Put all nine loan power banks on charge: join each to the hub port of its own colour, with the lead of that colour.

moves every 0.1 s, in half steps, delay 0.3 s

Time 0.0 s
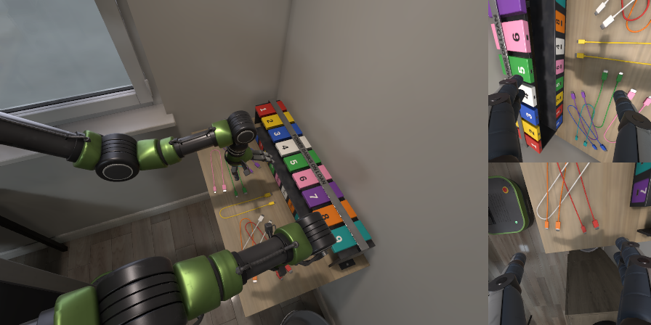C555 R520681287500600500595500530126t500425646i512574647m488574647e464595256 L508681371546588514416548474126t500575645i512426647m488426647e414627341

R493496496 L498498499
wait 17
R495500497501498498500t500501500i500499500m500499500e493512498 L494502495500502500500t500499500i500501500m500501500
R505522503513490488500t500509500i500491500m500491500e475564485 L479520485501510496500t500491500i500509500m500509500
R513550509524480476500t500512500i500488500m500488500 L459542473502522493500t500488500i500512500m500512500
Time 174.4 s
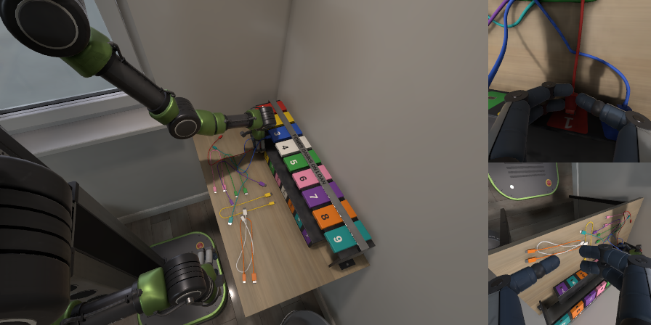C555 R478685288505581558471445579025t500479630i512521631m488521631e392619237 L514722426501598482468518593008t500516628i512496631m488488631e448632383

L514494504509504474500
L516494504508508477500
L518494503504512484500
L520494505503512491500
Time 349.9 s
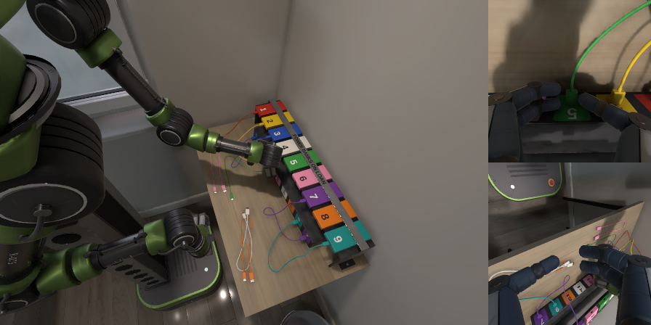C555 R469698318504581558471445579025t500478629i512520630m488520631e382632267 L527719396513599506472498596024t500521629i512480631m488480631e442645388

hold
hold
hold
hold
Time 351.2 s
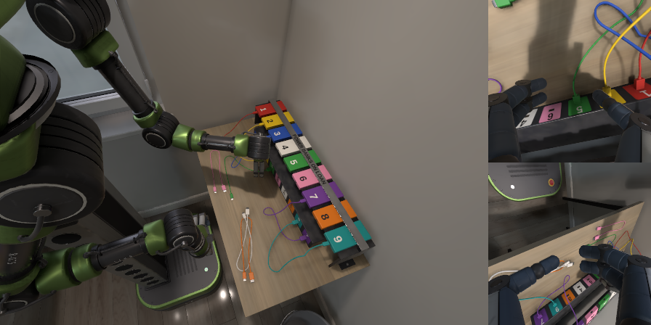C555 R468698318505581558471445579025t500478629i512520630m488520631e382632267 L512707391505600502515497599069t500545644i512459644m488458644e420653390

L424500476506572500500
L424502476504570499500
L425508478504570499500
L427518478504570499500
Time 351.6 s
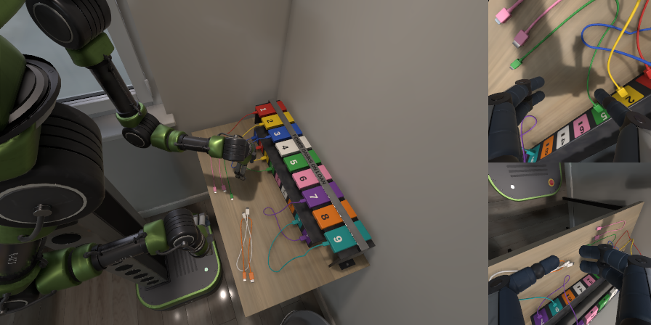C555 R469698318504581558471445579025t500478629i512520630m488520631e382632267 L499706387506600504555493583073t500546646i512456647m488456646e401655394

L434530480505568496500
L452548485503552497500
L471560492501532498500
L486562496
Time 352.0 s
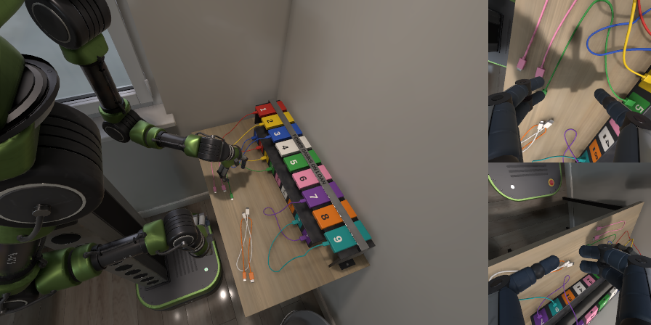C555 R468698318505581558471445579025t500478629i512520630m488520631e382632267 L486708383508600504585491552073t500546646i512456647m488456646e384653401

L494554500
L498540501
L498524501
L493512496
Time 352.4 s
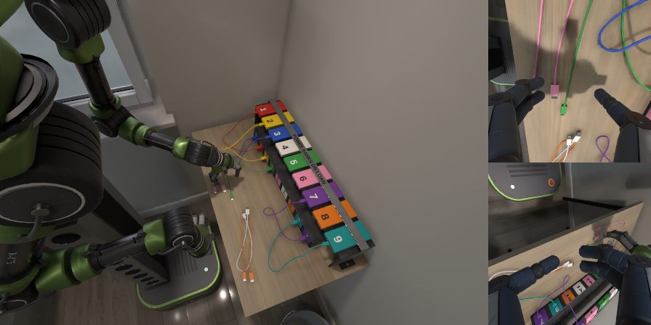C555 R468698319505581558471445579025t500478629i512520630m488520631e382632267 L481718381510599504593489534073t500546646i512456647m488456646e379652402

L484504494
L477500492
L475500493
L477500492
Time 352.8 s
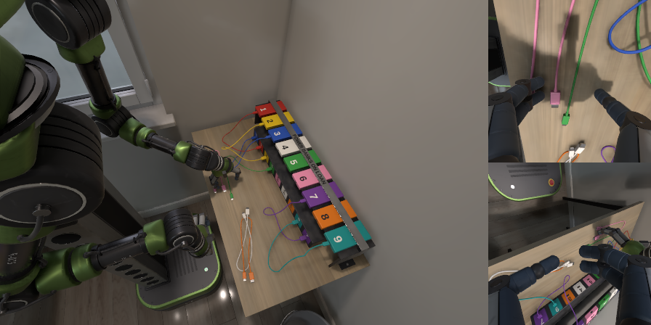C555 R468698318505581558471445579025t500478629i512520630m488520631e382632267 L480723381510599504593489534073t500546646i512456647m488456646e379652403

L479500492t500496496i500505495m500505495
L485494492499500502500t500488485i500512484m500512484
L494490493497500505500t500488485i500512485m500512485
L501486496498500507500t500489488i500510489m500510489
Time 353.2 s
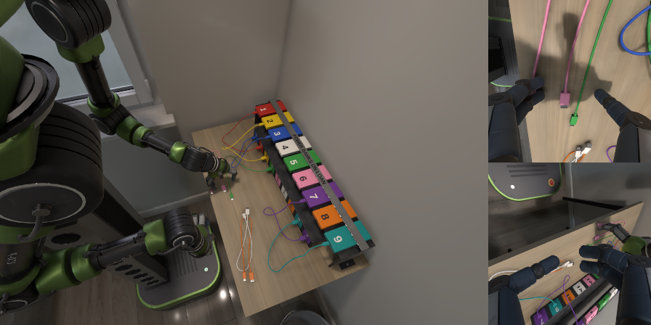C555 R468698318505581558471445579025t500478629i512520630m488520631e382632267 L476723380510599504593489534073t500546646i512456646m488456646e377651405

L503486495498500507500t500490495i500510496m500510496
L503486497498500507500t500490498i500510499m500510499
L501486498498500507500t500494499i500505499m500505499
L503486497498500507500t500494500i500505500m500505500
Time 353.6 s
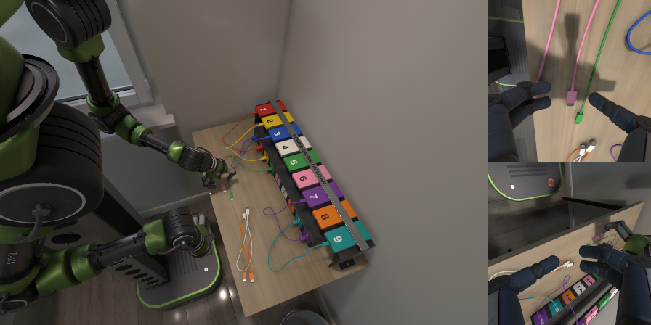C555 R468698318505581558471445579025t500478629i512520630m488520631e382632267 L475721378507600503594492534045t500532631i512470631m488470631e377651405

L503486495498500507500t500497499i500502499m500502499
L503486497498500507500t500498500i500502500m500502500
L503488497497500505500t500498499i500502500m500502500
L501492498t500499500i500501500m500501500
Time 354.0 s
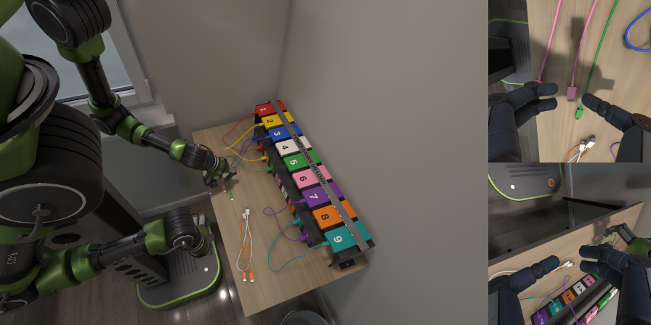C555 R468698318505581558471445579025t500478629i512520630m488520631e382632267 L475719378503600502594496534028t500523630i512478631m488478630e379652404

L499496498499500502500
hold
hold
hold
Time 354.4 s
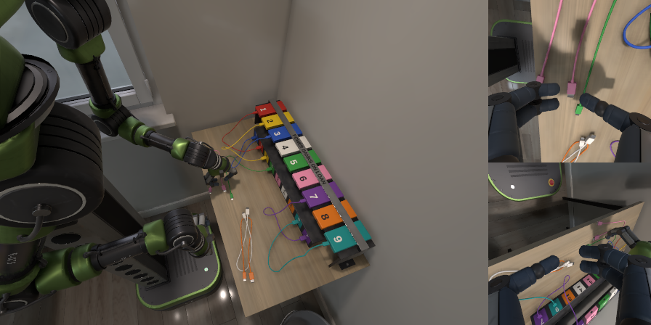C555 R468698318505581558471445579025t500478629i512520630m488520631e382632267 L476717377500600500594499534024t500521629i512480630m488480630e379652403

L502514501
L504528501500502500500
L506538500
L506540500
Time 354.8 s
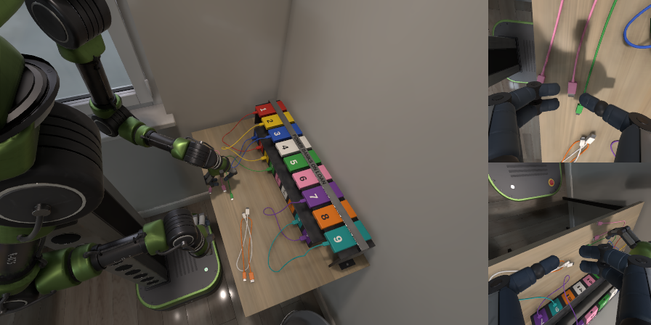C555 R468698318505581558471445579025t500478629i512520630m488520631e382632267 L476717377500600500594500534024t500521629i512480630m488480630e380652403

L504540501
L502538499
L500532500
L498526499
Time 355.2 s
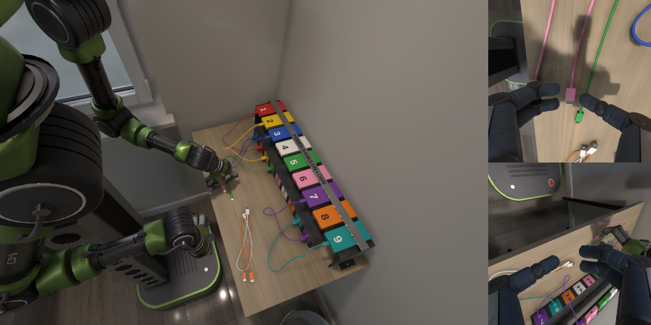C555 R468698318505581558471445579025t500478629i512520630m488520631e382632267 L477724377500600500594500534024t500521629i512480630m488480630e381653402

L498516501
Lt500501501
Lt500498501i500504500m500504500
Lt500497501i500505500
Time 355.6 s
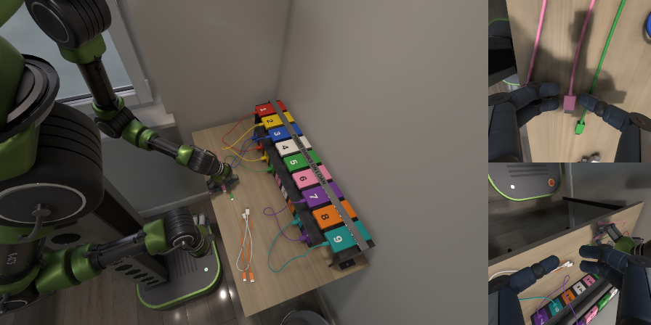C555 R468698318505581558471445579025t500478629i512520630m488520631e382632267 L477728377500600500594500534024t500520628i512480630m488480630e382653402

Lm500505500
Lt500497501i500505500m500505500
Lt500497501i500505500
Lt500497502m500504501
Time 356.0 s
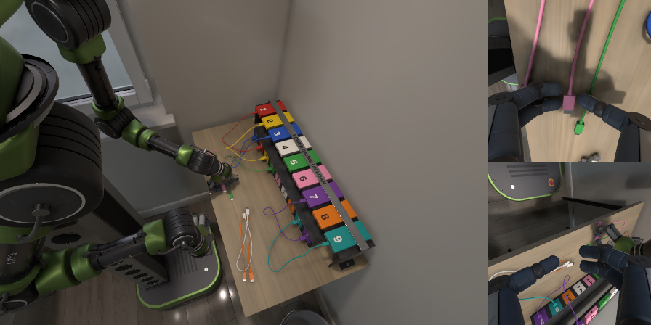C555 R468698318505581558471445579025t500478629i512520630m488520631e382632267 L477728377501600500594499534018t500518628i512484630m488483630e382653402

Lt500502501i500504500m500500501
Li500504500m500499500
Lt500503501i500505500
L496508501
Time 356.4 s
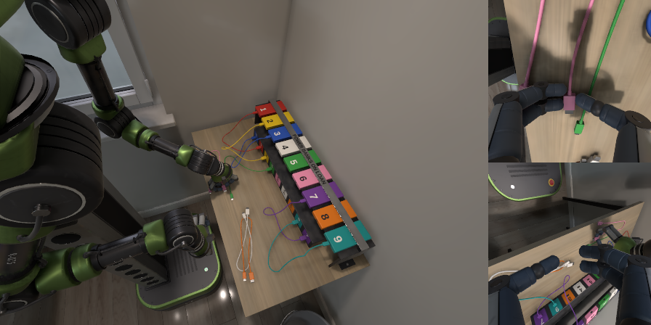C555 R468698318505581558471445579025t500478629i512520630m488520631e382632267 L477728377501600500594499534012t500516628i512489630m488486631e382653402

Li500504501
Li500504501
Li500505501
Li500505500
Li500505500
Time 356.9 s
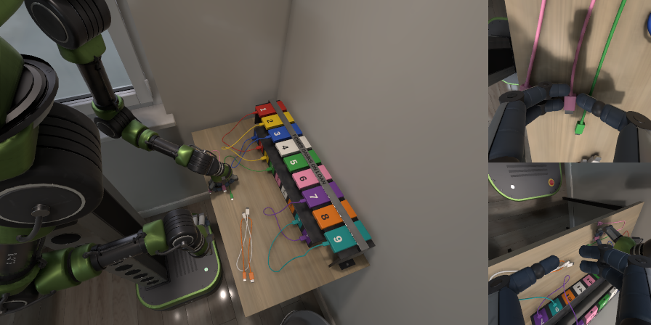C555 R468698318505581558471445579025t500478629i512520630m488520631e382632267 L477729377500600500594500534011t500517628i512493630m488486630e382653402

Li500501500
Lt500499500i500501499m500502499
Lt500497499i500503498m500503499
hold
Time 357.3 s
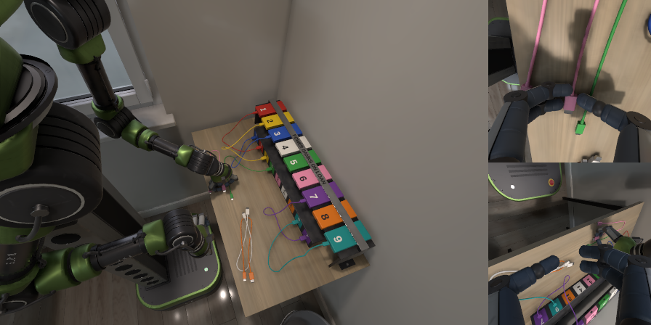C555 R468698318505581558471445579025t500478629i512520630m488520631e382632267 L477728377500600500594500534010t500518628i512496631m488485630e382653402

Li500503499
hold
hold
L498500501
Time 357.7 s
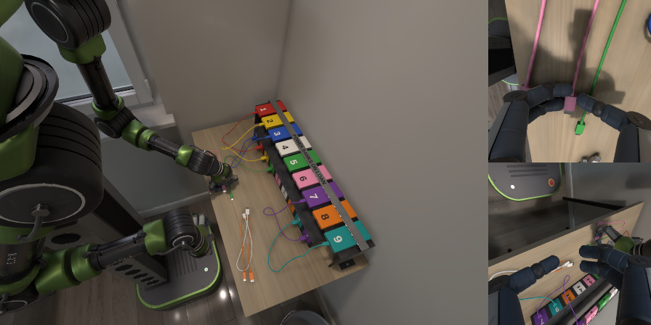C555 R468698318505581558471445579025t500478629i512520630m488520631e382632267 L477729377500600500594500534009t500517627i512496630m488486630e382653402

L498492501
L498486501
L498480501
L498476501m500502499
L501472502
L506462507500494500500
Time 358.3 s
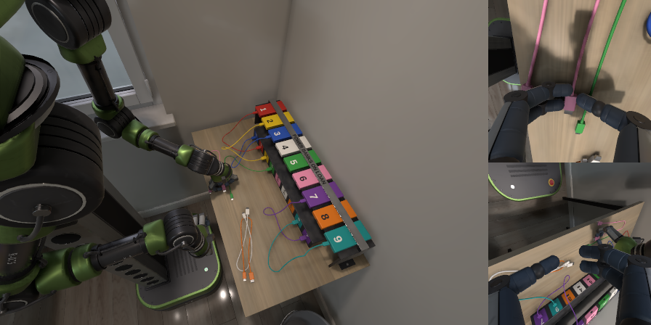C555 R469698318505581558471445579025t500478629i512520630m488520631e382632267 L477727377500600500594500534009t500517628i512496631m488486630e382653402

L514450511500484500500
L523436516500466500500
L531430520500448500500
L533434521500436500500
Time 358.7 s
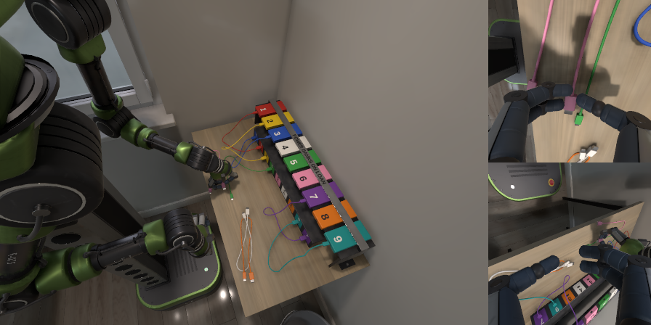C555 R468698318505581558471445579025t500478629i512520630m488520631e382632267 L477722378500600500594500535009t500517628i512496631m488486630e381653402

L537442520502430499500
L539450518502430499500
L540458515502428499500
L541466513500428500500
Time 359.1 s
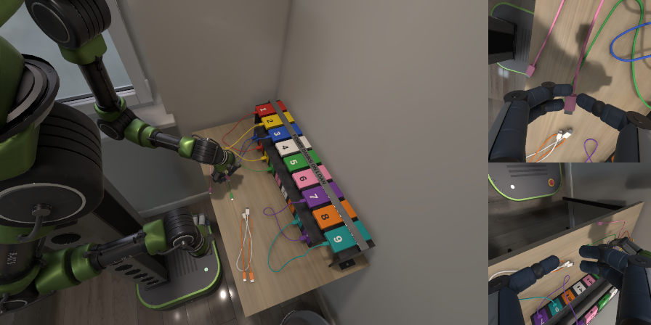C555 R468698318505581558471445579025t500478629i512520630m488520631e382632267 L482710381500600500578500562009t500517628i512496631m488486630e389654399

L545472512501428502500
L548480509501430502500
L552486508500430500500
L557496504500430500500
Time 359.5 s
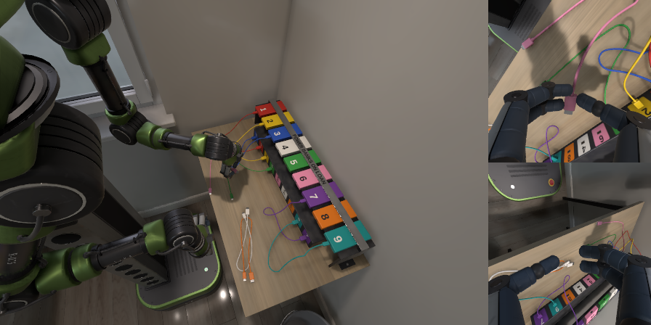C555 R468698318505581558471445579025t500478629i512520630m488520631e382632267 L490703384501600500544500590009t500517628i512496631m488486630e402655394

L565508500499430498500
L572528491496430493500
L579546485495432489500
L584562481496438493500
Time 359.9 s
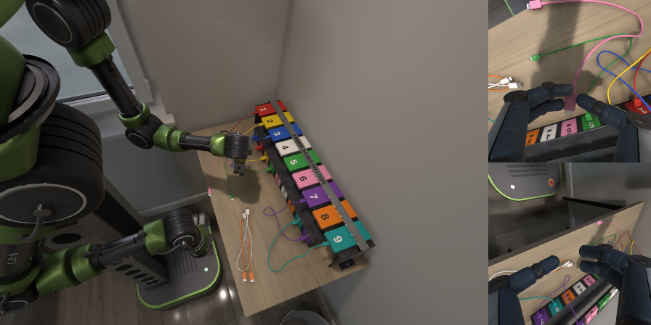C555 R469698318505581558471445579025t500478629i512520630m488520631e382632267 L499701385501600500502500600009t500517628i512496631m488486630e418653390

L584568480498446501500
L573566479500468506500
L561562480500492506500
L544552485499508502500
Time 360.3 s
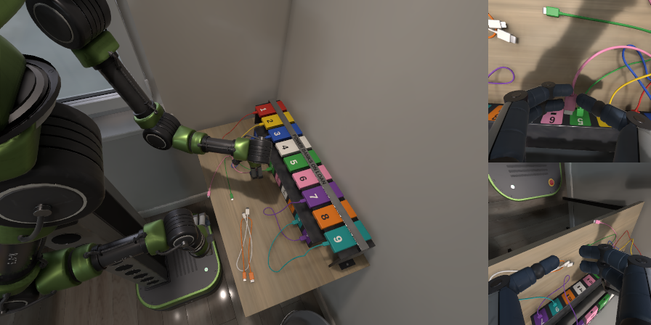C555 R469698318505581558471445579025t500478629i512520630m488520631e382632267 L514710382505600499463503593009t500517628i512496631m488486630e437647386

L532540488498514499500
L517524493
L505510496499506498500
L500502500
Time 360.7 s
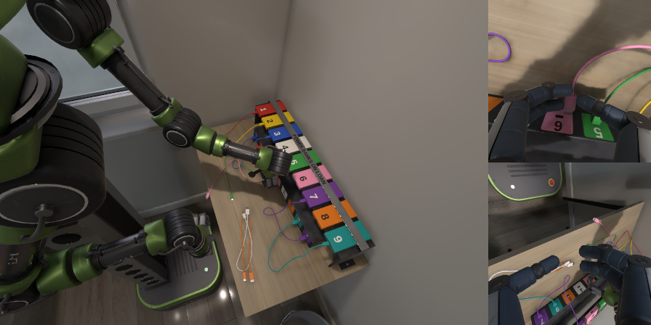C555 R469698318504581558471445579025t500478629i512520630m488520631e382632267 L525720379502600499457502590009t500517628i512496631m488486630e451639383

hold
hold
hold
hold
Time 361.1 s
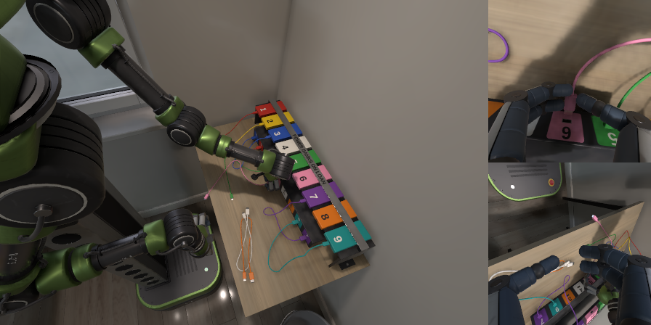C555 R469698318504581558471445579025t500478629i512520630m488520631e382632267 L526723378502600498460503592009t500517628i512496631m488486630e453638382

hold
L503498503499500502500
L507496504497500505500
L512496505
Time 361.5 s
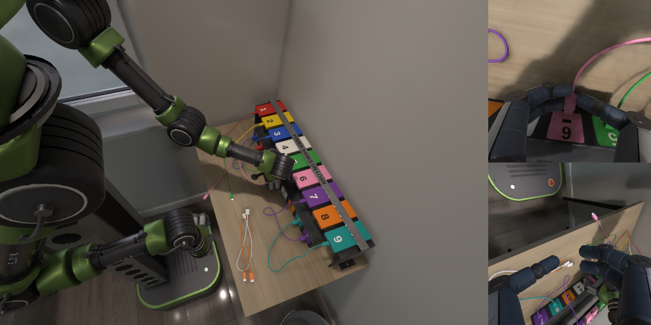C555 R469698318504581558471445579025t500478629i512520630m488520631e382632267 L527723378502600498460503592009t500517628i512496631m488486630e453638382

L512496505
L507498504498500501500
L506498505
L506500505
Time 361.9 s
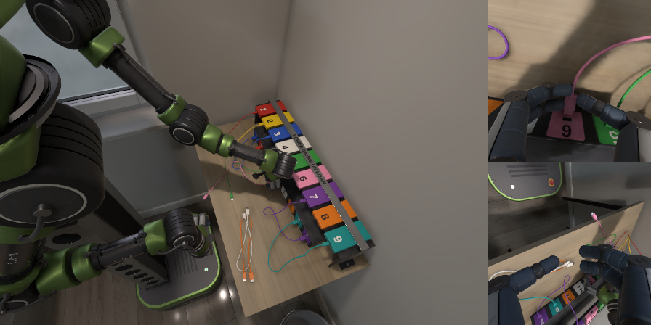C555 R469698318504581558471445579025t500478629i512520630m488520631e382632267 L528722379500600497460503592009t500517628i512496631m488486630e456636382

L507500504
L505502503
L502500501
L502500501501500498500
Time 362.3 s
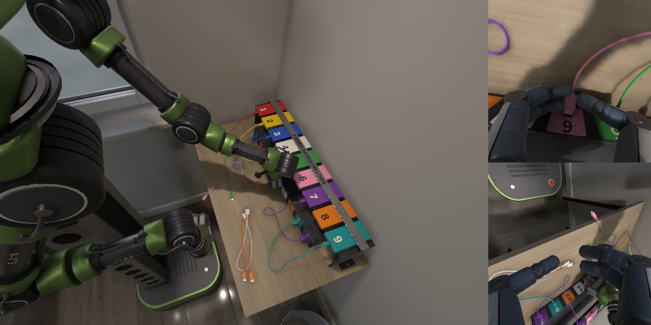C555 R469698318504581558471445579025t500478629i512520630m488520631e382632267 L530722379500600496460504592009t500517628i512496631m488486630e458634382

L505498503
L507498502503500491500t500498500
L507496504504500486500m500501500
L507496504507500481500
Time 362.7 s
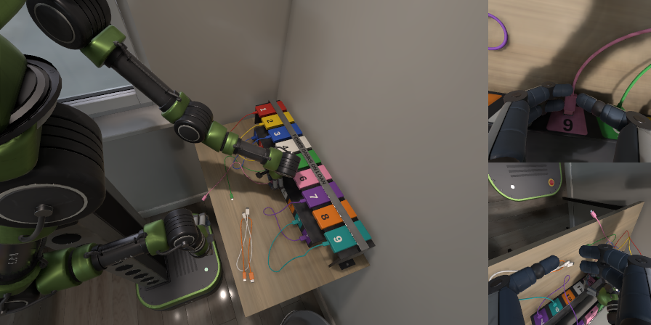C555 R469698318504581558471445579025t500478629i512520630m488520631e382632267 L531723380501600497460503592009t500517628i512496631m488486630e459634382

L510496505507502481500m500502499
L512496505507504481500t500497499i500503498m500503499
L512496505505506482500
L514496504502510487500
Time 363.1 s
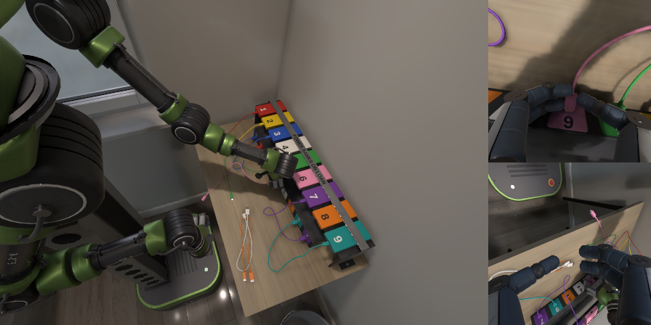C555 R469698318505581558471445579025t500478629i512520630m488520631e382632267 L532723380508600500460504592009t500517628i512496631m488486630e454637382

L516496504502512493500i500503499
L516498504501512498500
L516498504
L516498504499504498500
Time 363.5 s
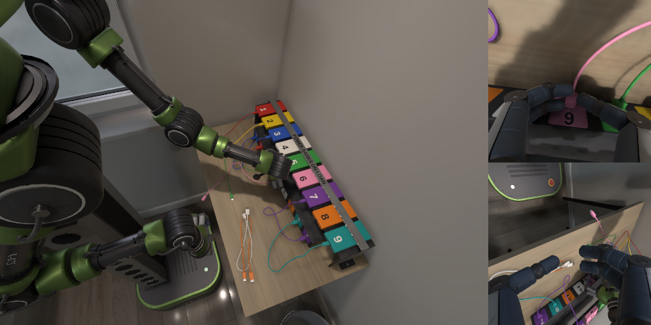C555 R468698318505581558471445579025t500478629i512520630m488520631e382632267 L533722381517599502465504593008t500517629i512496630m488488630e450640382

hold
hold
L507496502
L502496499
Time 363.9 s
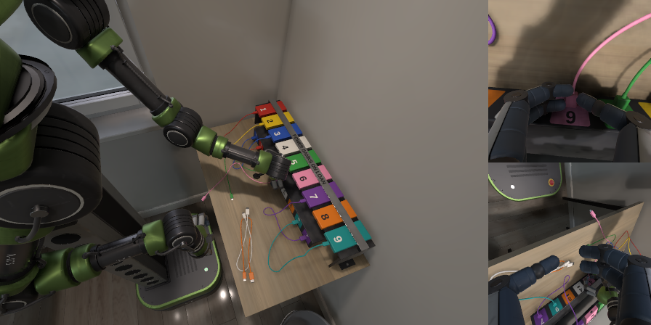C555 R468698318505581558471445579025t500478629i512520630m488520631e382632267 L533722381517599502469504595008t500517629i512496630m488488630e450640382

L498498499t500498500i500499500m500499500
L498498499t500499500i500492500m500497500
L498498499t500502500i500486500m500493500
Lt500503500i500485500m500493500
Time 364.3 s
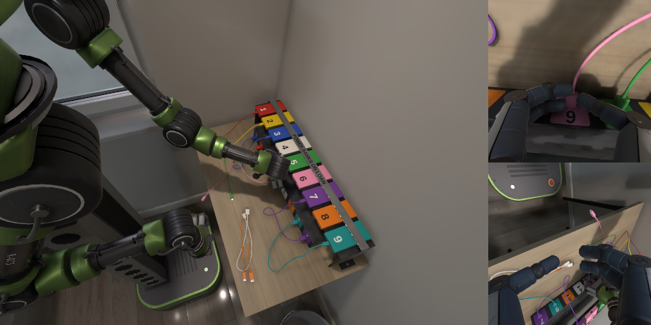C555 R468698318505581558471445579025t500478629i512520630m488520631e382632267 L533722380518598502469504595008t500518629i512496630m488488630e449641383

Li500487501m500495501
Li500495501
Li500499500
L496498501i500501500
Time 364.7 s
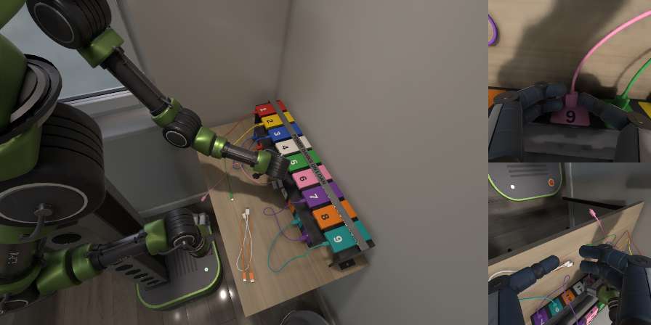C555 R469698319504581558471445579025t500478629i512520630m488520631e382632267 L533722380518598501469504595020t500520629i512483630m488482630e448641383

L496486501499500504500
L496474499501498510500t500501500i500499500m500498500
L495458497501496516500i500499500
L493454498501496518500
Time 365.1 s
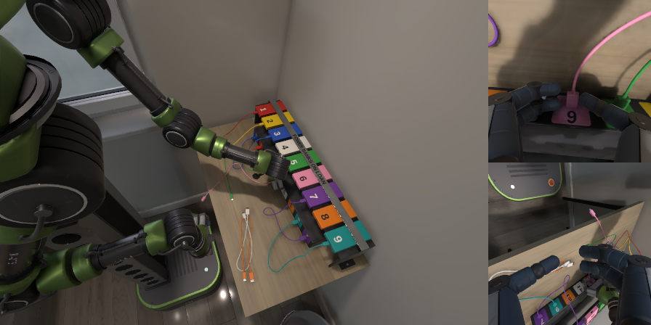C555 R469698318504581558471445579025t500478629i512520630m488520631e382632267 L533722380518598501469504595023t500521629i512480631m488481631e448641383

L495464497
L496482499500498506500
hold
hold
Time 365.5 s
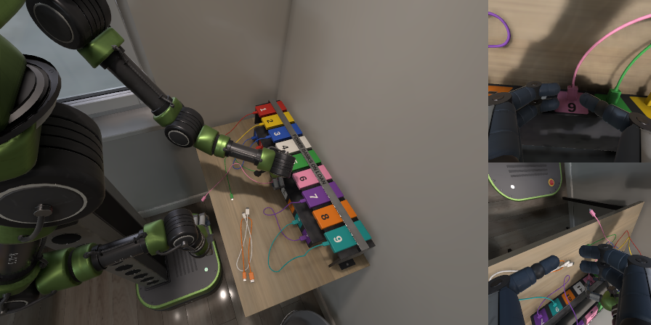C555 R469698318504581558471445579025t500478629i512520630m488520631e382632267 L532715380508600502467501594025t500522629i512480631m488479631e452639382

hold
hold
L476474505497500497500
L451452510491498492500
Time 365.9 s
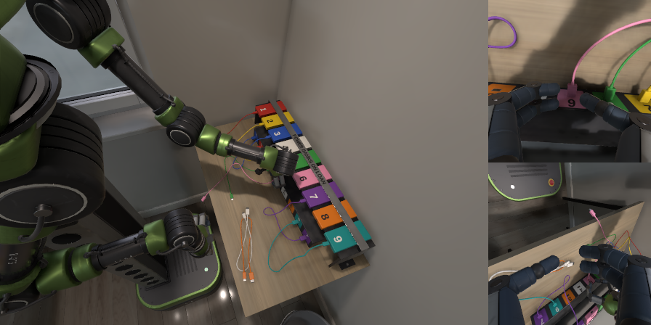C555 R469698318504581558471445579025t500478629i512520630m488520631e382632267 L532714380507600502466501594025t500522629i512479631m488479631e452639382

L418442518486498489500
L395446520482498489500
L380460525482498489500
L374474525481498487500
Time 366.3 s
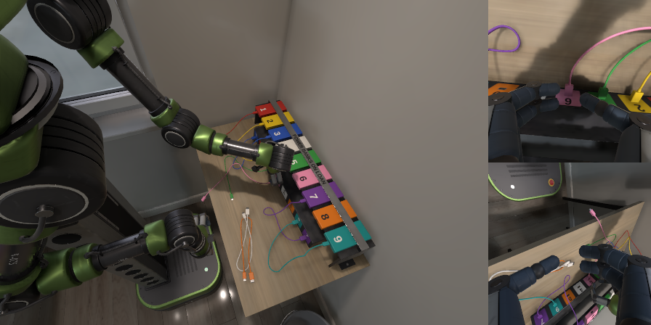C555 R469698318504581558471445578025t500478629i512520630m488520631e382632267 L526708381511599498466506594025t500522629i512479631m488479631e441645385

L372484525481498487500
L371488523481498487500
L372490525482498489500
L373490523482498489500
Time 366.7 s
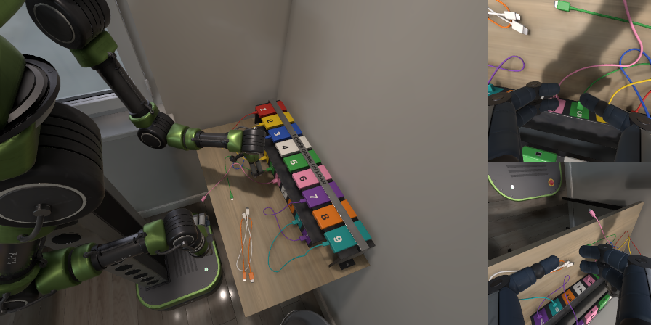C555 R469698319504581558471445579025t500478629i512520630m488520631e382632267 L505702385519597487466519592025t500522629i512479631m488479631e416654392

L374490525481498487500
L373490523481498487500
L373492523481498487500
L373492523481498487500
